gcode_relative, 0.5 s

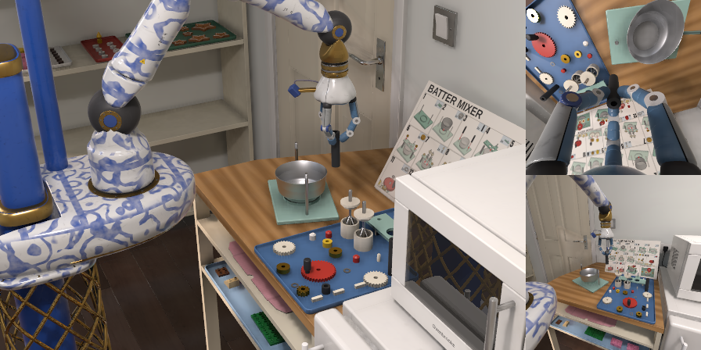R 522 -141 1019, 0 -1 -100, 82 58 -1, 14, tips 0 -14 146, 13 8 146, -13 8 146. Base. Camera -266 -1564 1753, 35 82 -45, 91 -41 -4

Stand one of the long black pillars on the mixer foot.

G91 G1 X2.9 Y117.0 Z3.2 A0.0 B0.0 C-16.3 S0.4
